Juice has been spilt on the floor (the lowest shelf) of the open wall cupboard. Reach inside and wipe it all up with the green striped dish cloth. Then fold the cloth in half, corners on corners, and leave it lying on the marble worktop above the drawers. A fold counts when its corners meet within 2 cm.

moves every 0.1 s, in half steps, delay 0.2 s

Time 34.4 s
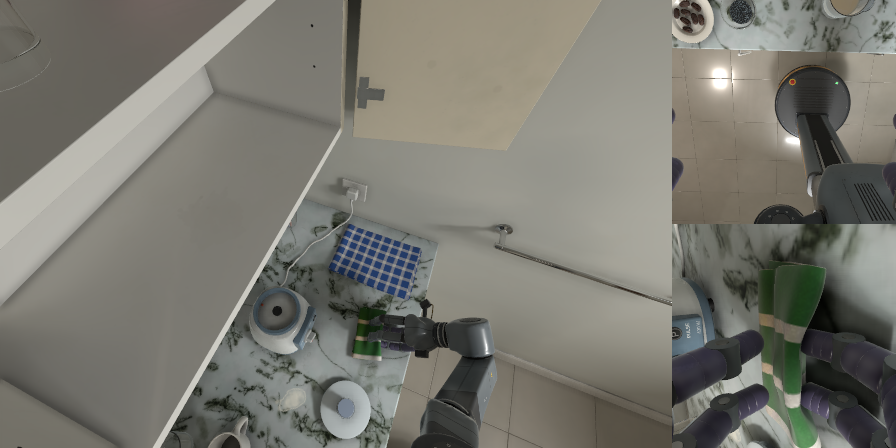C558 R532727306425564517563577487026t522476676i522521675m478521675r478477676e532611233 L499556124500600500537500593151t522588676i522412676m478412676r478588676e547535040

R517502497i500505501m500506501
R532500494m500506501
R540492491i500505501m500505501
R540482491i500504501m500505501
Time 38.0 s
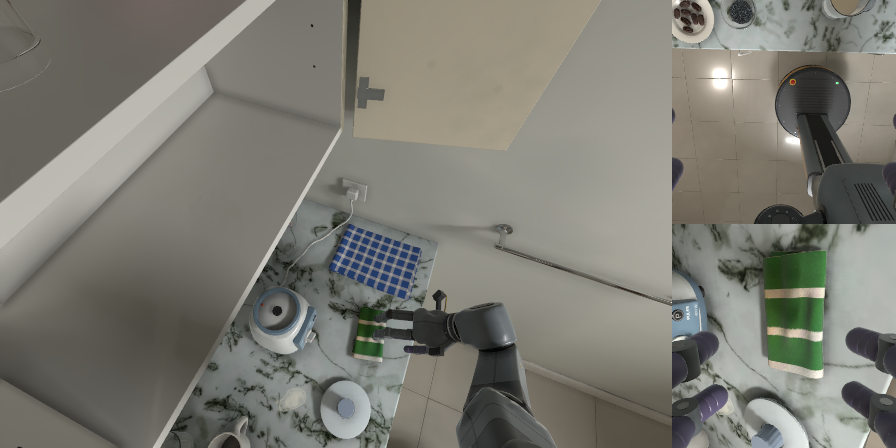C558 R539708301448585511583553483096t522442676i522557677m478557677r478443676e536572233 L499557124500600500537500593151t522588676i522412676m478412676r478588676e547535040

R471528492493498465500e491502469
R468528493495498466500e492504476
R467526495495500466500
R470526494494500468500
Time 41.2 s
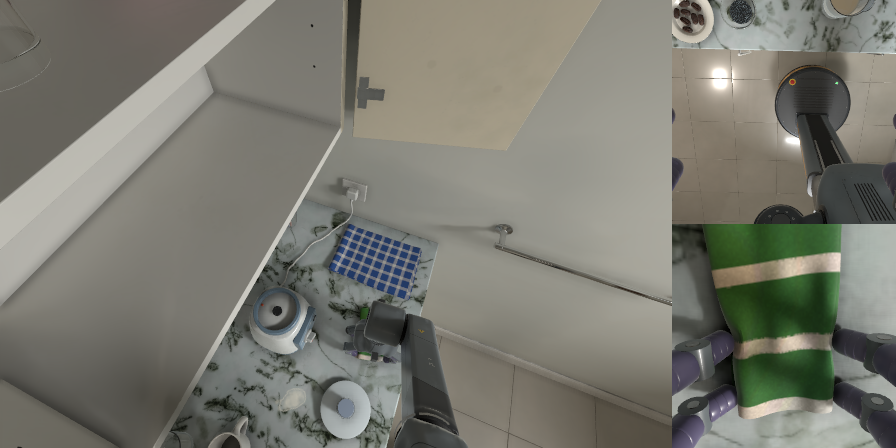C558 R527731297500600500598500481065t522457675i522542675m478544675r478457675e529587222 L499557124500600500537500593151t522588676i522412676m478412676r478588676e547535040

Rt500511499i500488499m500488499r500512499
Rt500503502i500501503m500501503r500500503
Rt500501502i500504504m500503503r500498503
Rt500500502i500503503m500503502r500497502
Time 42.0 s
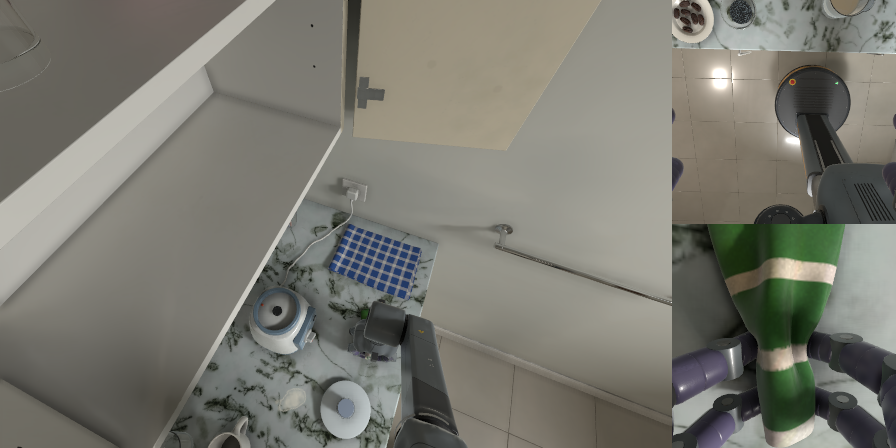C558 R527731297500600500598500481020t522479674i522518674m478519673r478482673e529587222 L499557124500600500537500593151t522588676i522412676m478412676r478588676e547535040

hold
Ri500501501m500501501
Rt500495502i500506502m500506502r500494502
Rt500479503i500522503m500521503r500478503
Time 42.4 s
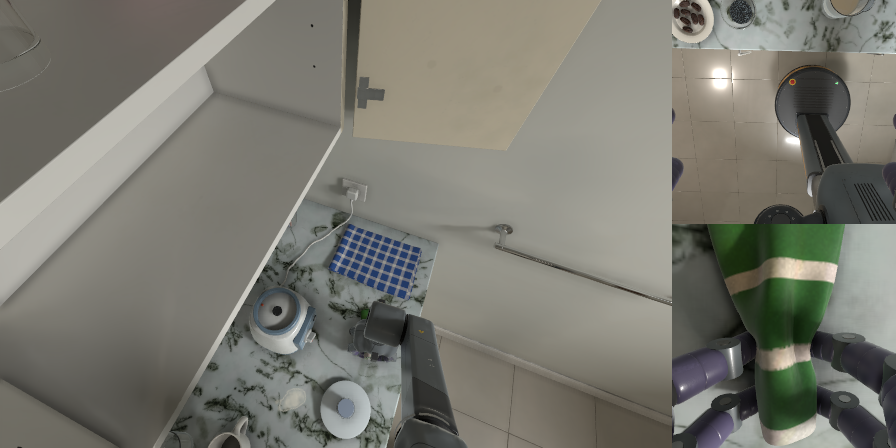C558 R527731297500600500598500481023t522478675i522520675m478521675r478480675e529587222 L499556124500600500537500593151t522588676i522412676m478412676r478588676e547535040

Rt500464501i500538501m500537501r500462501
Rt500465500i500538500m500538500r500462500
Rt500476498i500533497m500533497r500467497
Rt500490499i500523497m500523497r500478497
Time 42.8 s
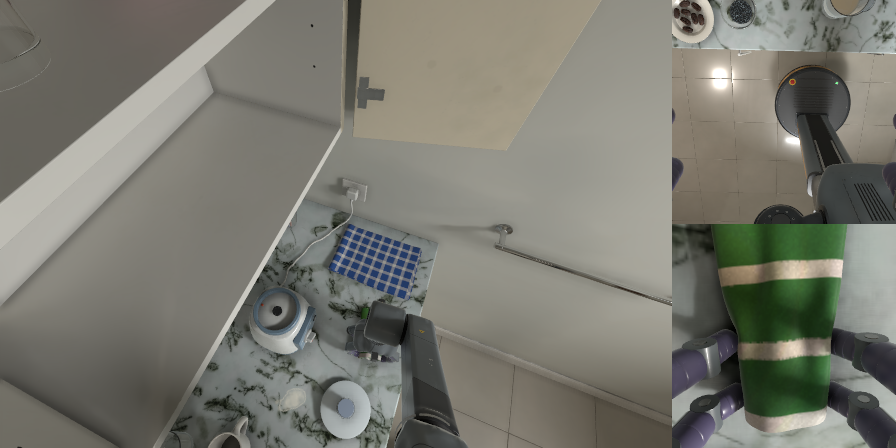C558 R527731297500600500598500481074t522452678i522544677m478544677r478455677e529586222 L499556124500600500537500593151t522588676i522412676m478412676r478588676e547535040

Rt500497499i500510498m500511498r500485497
Ri500499500m500499500r500498499
Ri500493501m500494501r500506501
Rm500493501r500509502
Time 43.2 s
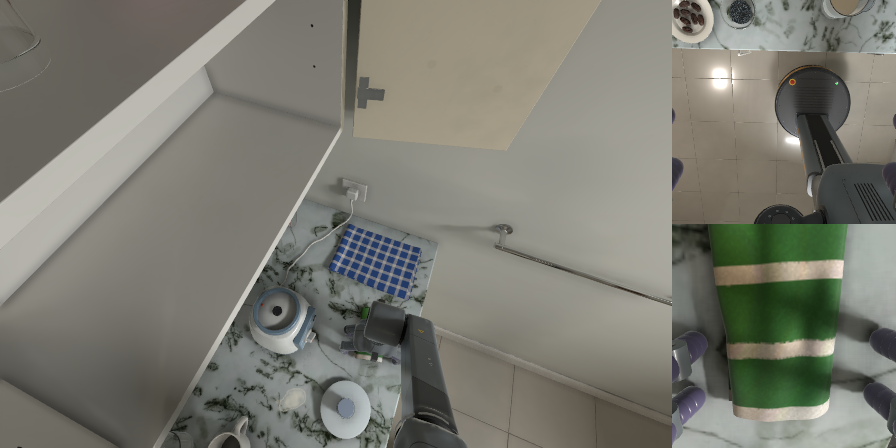C558 R527731297500600500598500481115t522436676i522571675m478571675r478427674e529587222 L499557124500600500537500593151t522588676i522412676m478412676r478588676e547535040

hold
hold
R500480500
R503460504r500502500
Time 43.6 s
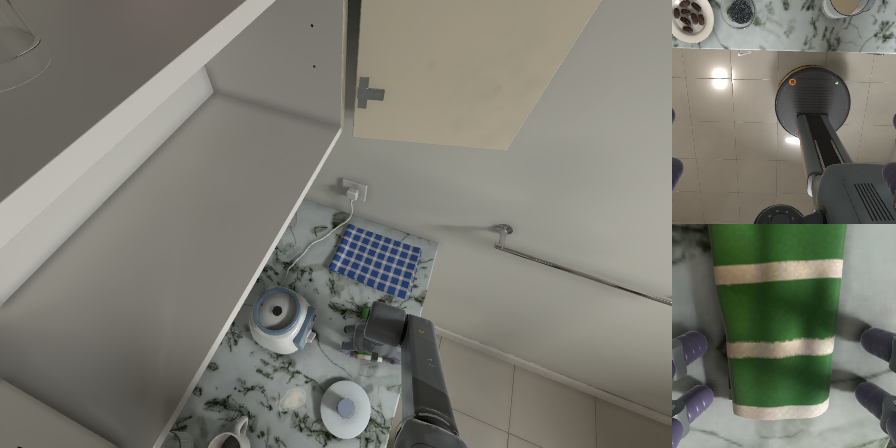C558 R527731297500600500598500481109t522436676i522564676m478564676r478435676e529587222 L499556124500600500537500593151t522588676i522412676m478412676r478588676e547535040

R507446517500502500500r500501500
R515442532498504499500
R521438556500508500500
R528440568500510500500
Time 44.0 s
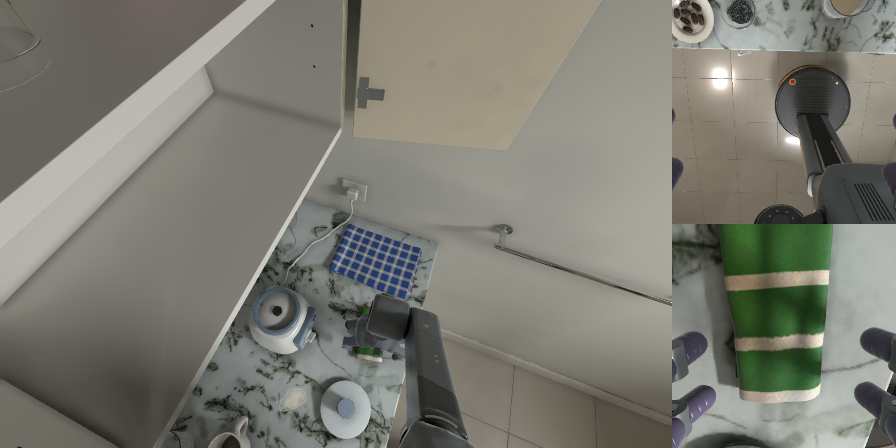C558 R528722300500600500598500480109t522436676i522564676m478564676r478437676e530582220 L499557124500600500537500593151t522588676i522412676m478412676r478588676e547535040

R529440571498510499500
R528444568498508499500
R522456554500506500500
R515468537500504500500
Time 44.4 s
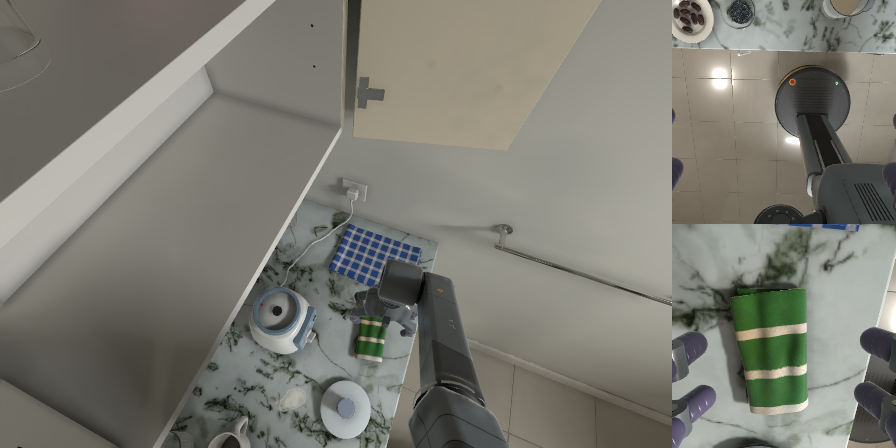C558 R534709314500600500596500473109t522436676i522564676m478564676r478437676e532578226 L499556124500600500537500593151t522588676i522412676m478412676r478588676e547535040

R509482518
hold
hold
hold
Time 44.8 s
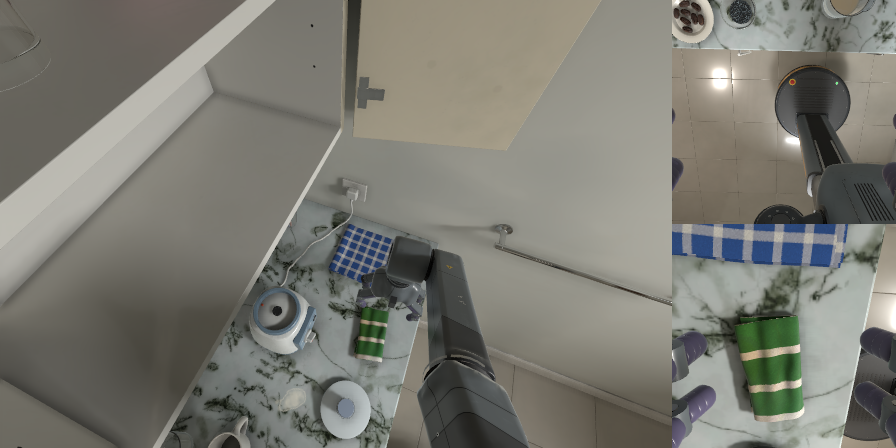C558 R537703321500600500596500471109t522436676i522564676m478564676r478437676e534577231 L499556124500600500537500593151t522588676i522412676m478412676r478588676e547535040

R494518486500498500500
R489538472500496500500
R484554461500492500500e494512490
R481562454502490501500
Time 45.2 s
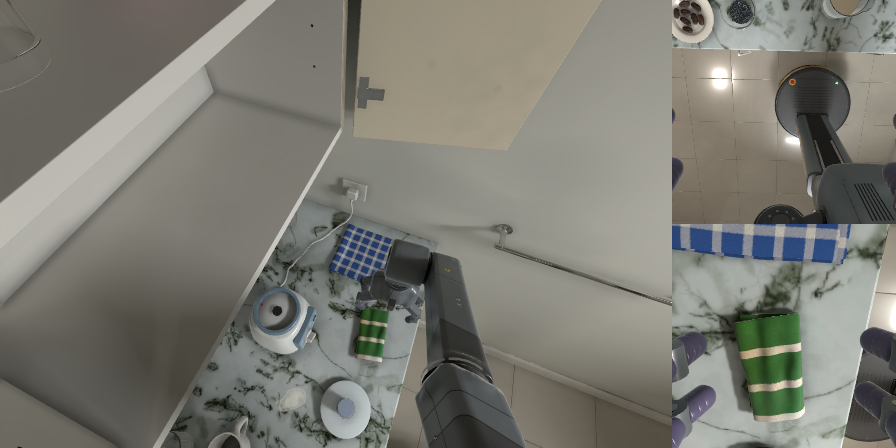C558 R536706319500600500596500472109t522436676i522564676m478564676r478437676e534577230 L499556124500600500537500593151t522588676i522412676m478412676r478588676e547535040

R481566453500490500500
R484564456500492500500
R490554470502494501500
R496546485
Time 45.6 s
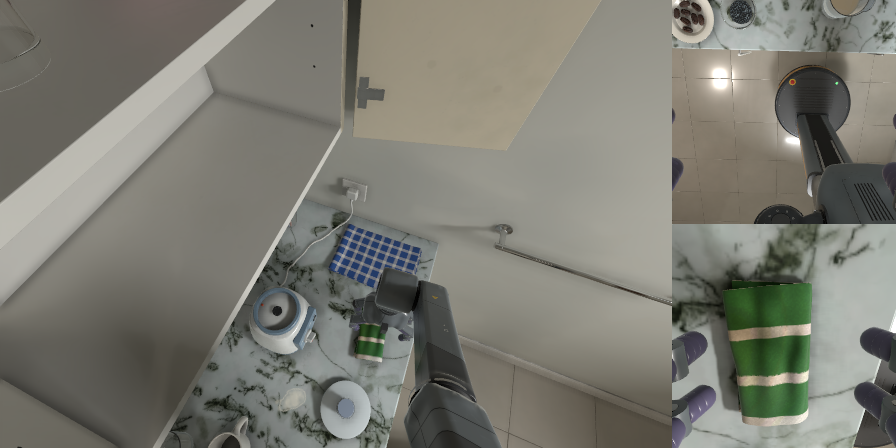C558 R532719309500600500598500479109t522436676i522564676m478564676r478437676e532581228 L499557124500600500537500593151t522588676i522412676m478412676r478588676e547535040

R498542495
R501536498
R510520498
R520506497
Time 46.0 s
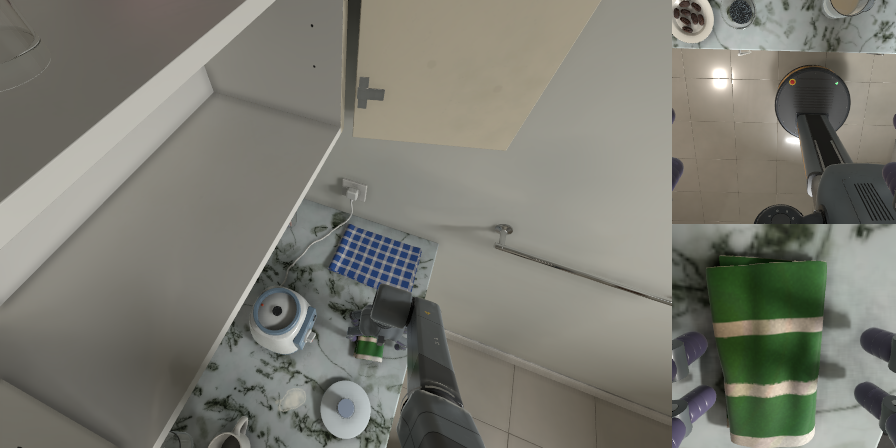C558 R531730306500600500598500481109t522436676i522564676m478564676r478437676e531587228 L499556124500600500537500593151t522588676i522412676m478412676r478588676e547535040

R523502494
R523502494
R516502499
R506502501
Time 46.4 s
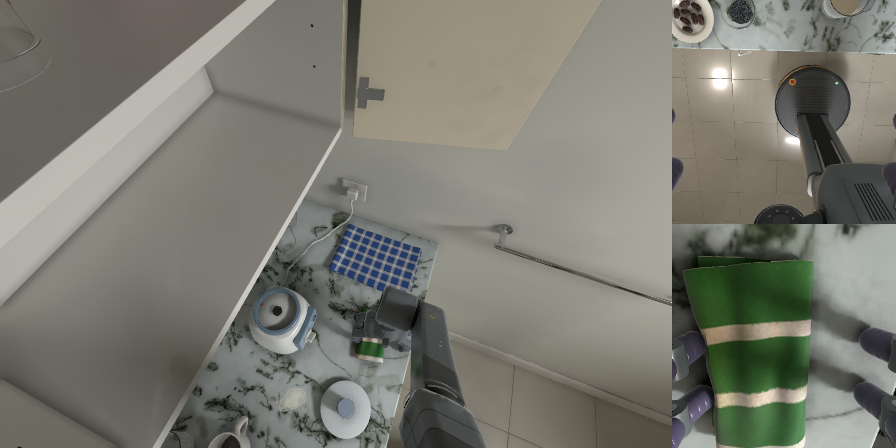C558 R534731305500600500598500481108t522436676i522564676m478563676r478436676e531587229 L499557124500600500537500593151t522588676i522412676m478412676r478588676e547535040

hold
Rm500501501
R502498501
R499486502
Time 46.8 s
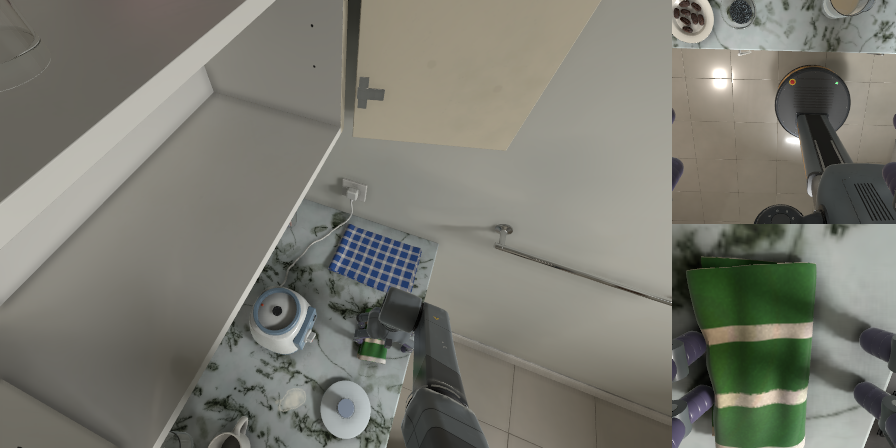C558 R535731305500600500598500481108t522436676i522564676m478563676r478436676e531587230 L499557124500600500537500593151t522588676i522412676m478412676r478588676e547535040

R494468504
R494454508m500499500
R496446512
R502436523
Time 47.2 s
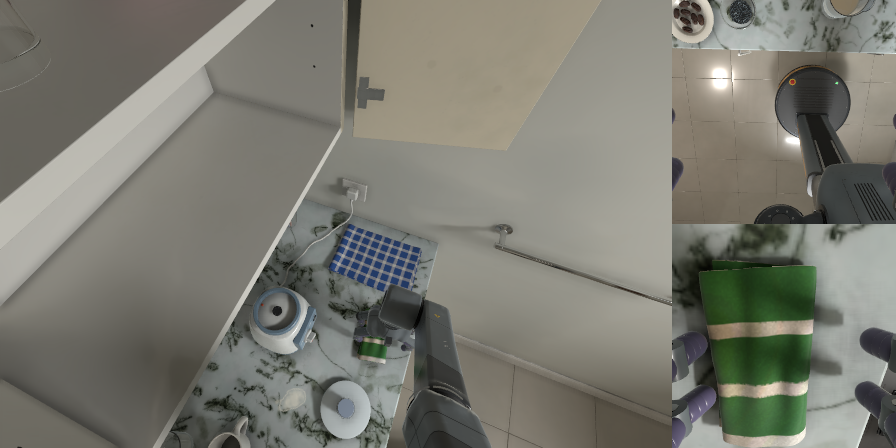C558 R535727306500600501598500481108t522436676i522564676m478564676r478437676e531585228 L499556124500600500537500593151t522588676i522412676m478412676r478588676e547535040

R506426537
R511424541498500499500
R510426538
R507440530
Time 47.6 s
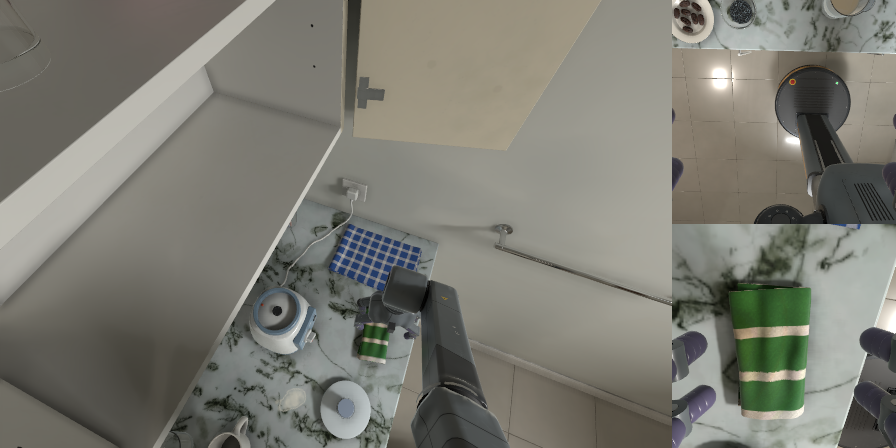C558 R535712312500600501598500481108t522436676i522564676m478564676r478437676e532578227 L499557124500600500537500593151t522588676i522412676m478412676r478588676e547535040

R504460522
R501480512
hold
hold
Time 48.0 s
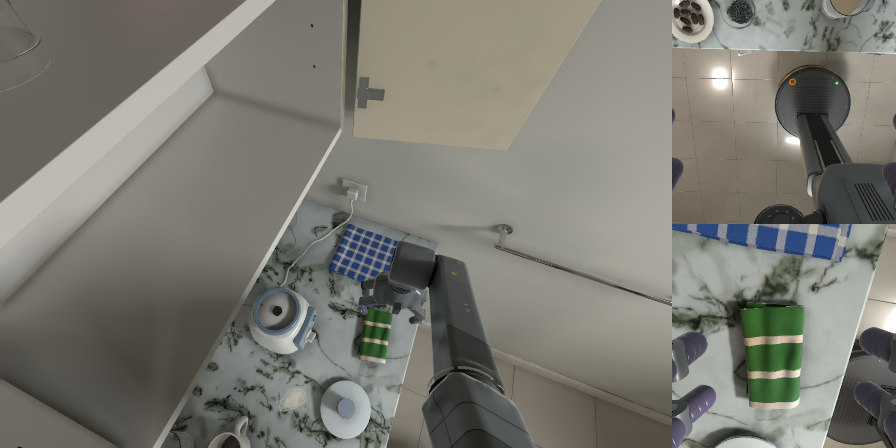C558 R537700318500600500598500481108t522436676i522564676m478564676r478437676e534573228 L499556124500600500537500593151t522588676i522412676m478412676r478588676e547535040

hold
R501500498
hold
hold
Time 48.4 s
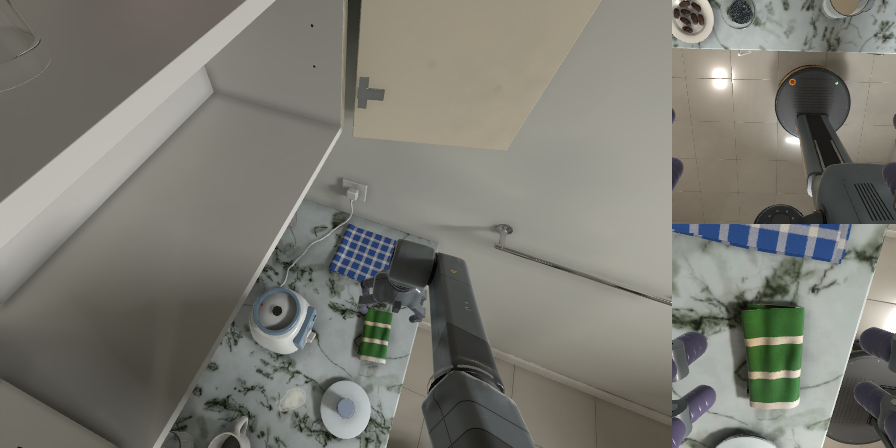C558 R537700318500600500598500481108t522436676i522564676m478564676r478437676e534573228 L499557124500600500537500593151t522588676i522412676m478412676r478588676e547535040

hold
hold
hold
hold
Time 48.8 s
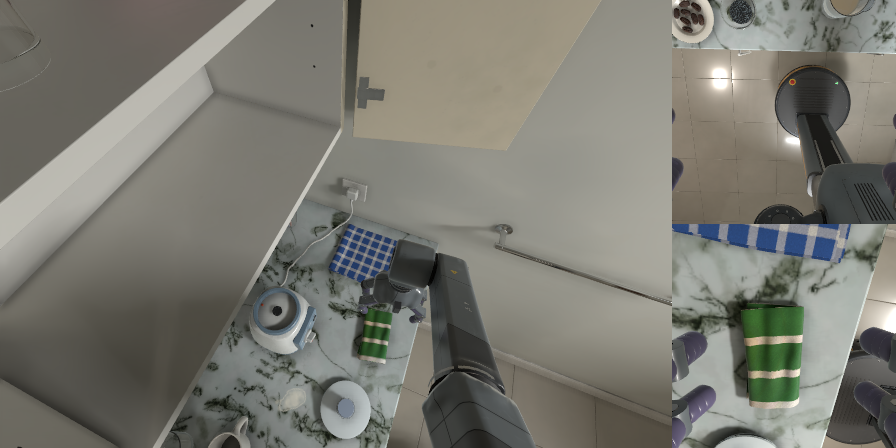C558 R537700317500600500598500481108t522436676i522564676m478564676r478437676e534573228 L499556124500600500537500593151t522588676i522412676m478412676r478588676e547535040

hold
hold
hold
hold
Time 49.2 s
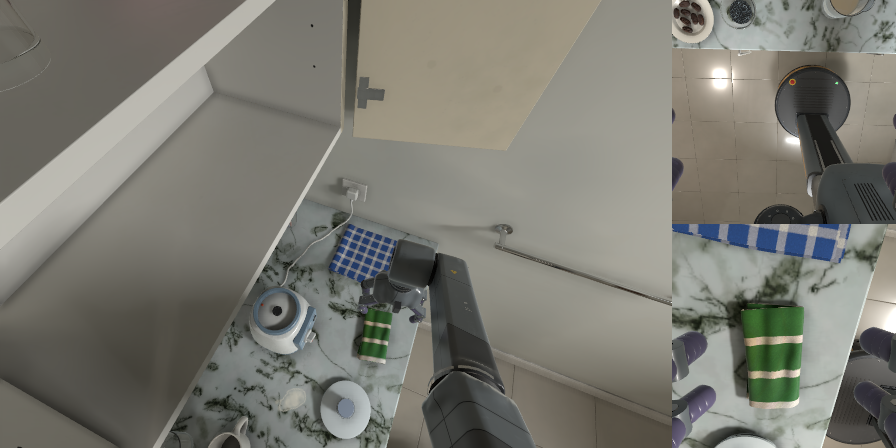C558 R537700318500600500598500481108t522436676i522564676m478564676r478437676e534573228 L499556124500600500537500593151t522588676i522412676m478412676r478588676e547535040

hold
hold
hold
hold
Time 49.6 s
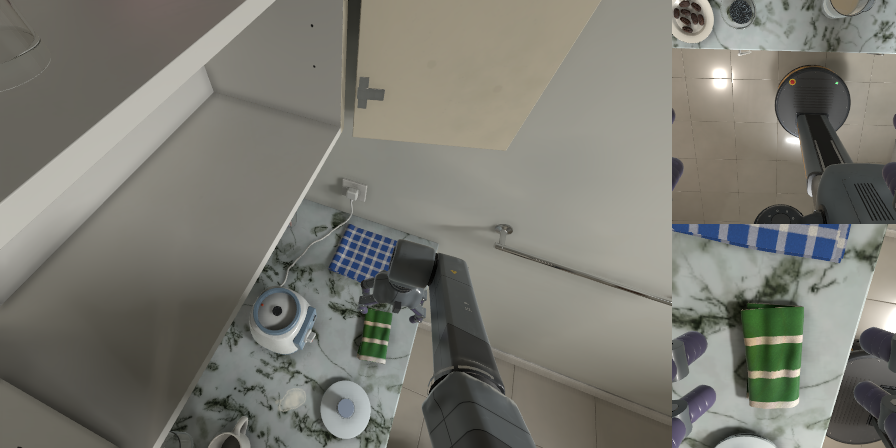C558 R537700318500600500598500481108t522436676i522564676m478564676r478437676e534573228 L499557124500600500537500593151t522588676i522412676m478412676r478588676e547535040

done
